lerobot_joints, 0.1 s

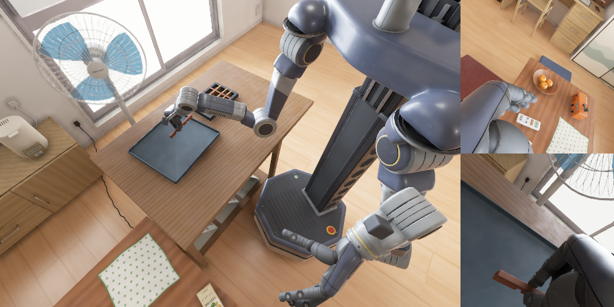R joints -6 27 24 89 -34 -83 35, 522 -374 72, 0 0 -100, 52 -86 0, 0, tips 15 34 125, 16 52 126, 6 44 66, -9 41 60, -21 40 54. L joints 77 31 -38 141 43 -103 91, 404 300 306, 67 -55 -50, -46 -83 31, 96, tips 15 12 123, 21 -106 124, 4 -106 125, -13 -107 122, -28 -104 102. Torso joints 538. Base. Camera 514 338 815, -17 -54 -82, -93 37 -5
{"right_j1.pos": -6.2, "right_j2.pos": 27.2, "right_j3.pos": 24.0, "right_j4.pos": 88.7, "right_j5.pos": -34.0, "right_j6.pos": -83.5, "right_j7.pos": 35.2, "right_grip.pos": 0, "right_thumb_x.pos": 14.8, "right_thumb_y.pos": 33.8, "right_thumb_z.pos": 124.9, "right_index_x.pos": 16.5, "right_index_y.pos": 51.9, "right_index_z.pos": 125.6, "right_middle_x.pos": 6.4, "right_middle_y.pos": 43.8, "right_middle_z.pos": 66.3, "right_ring_x.pos": -9.4, "right_ring_y.pos": 41.1, "right_ring_z.pos": 59.9, "right_little_x.pos": -21.1, "right_little_y.pos": 40.0, "right_little_z.pos": 54.4, "left_j1.pos": 77.4, "left_j2.pos": 31.1, "left_j3.pos": -38.3, "left_j4.pos": 140.6, "left_j5.pos": 43.4, "left_j6.pos": -103.0, "left_j7.pos": 91.0, "left_grip.pos": 100, "left_thumb_x.pos": 15.0, "left_thumb_y.pos": 12.0, "left_thumb_z.pos": 123.1, "left_index_x.pos": 21.1, "left_index_y.pos": -105.6, "left_index_z.pos": 124.2, "left_middle_x.pos": 4.0, "left_middle_y.pos": -106.2, "left_middle_z.pos": 125.3, "left_ring_x.pos": -12.6, "left_ring_y.pos": -106.9, "left_ring_z.pos": 121.5, "left_little_x.pos": -28.2, "left_little_y.pos": -104.4, "left_little_z.pos": 102.2, "t1.pos": 537.9, "forward.pos": 0.0, "left.pos": 0.0, "turn_left.pos": 0.0}

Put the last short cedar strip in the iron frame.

{"right_j1.pos": -6.0, "right_j2.pos": 27.0, "right_j3.pos": 25.4, "right_j4.pos": 89.2, "right_j5.pos": -40.1, "right_j6.pos": -87.5, "right_j7.pos": 44.1, "right_grip.pos": 0, "right_thumb_x.pos": 16.1, "right_thumb_y.pos": 44.2, "right_thumb_z.pos": 122.6, "right_index_x.pos": 16.9, "right_index_y.pos": 46.7, "right_index_z.pos": 123.9, "right_middle_x.pos": 6.4, "right_middle_y.pos": 43.8, "right_middle_z.pos": 66.2, "right_ring_x.pos": -10.4, "right_ring_y.pos": 42.1, "right_ring_z.pos": 58.9, "right_little_x.pos": -21.1, "right_little_y.pos": 41.0, "right_little_z.pos": 53.4, "left_j1.pos": 77.4, "left_j2.pos": 31.1, "left_j3.pos": -38.3, "left_j4.pos": 140.6, "left_j5.pos": 43.4, "left_j6.pos": -103.0, "left_j7.pos": 91.0, "left_grip.pos": 100, "left_thumb_x.pos": 15.0, "left_thumb_y.pos": 12.0, "left_thumb_z.pos": 123.1, "left_index_x.pos": 21.1, "left_index_y.pos": -105.6, "left_index_z.pos": 124.2, "left_middle_x.pos": 4.0, "left_middle_y.pos": -106.2, "left_middle_z.pos": 125.3, "left_ring_x.pos": -12.6, "left_ring_y.pos": -106.9, "left_ring_z.pos": 121.5, "left_little_x.pos": -28.2, "left_little_y.pos": -104.4, "left_little_z.pos": 102.2, "t1.pos": 537.9, "forward.pos": 0.0, "left.pos": -0.1, "turn_left.pos": 0.0}
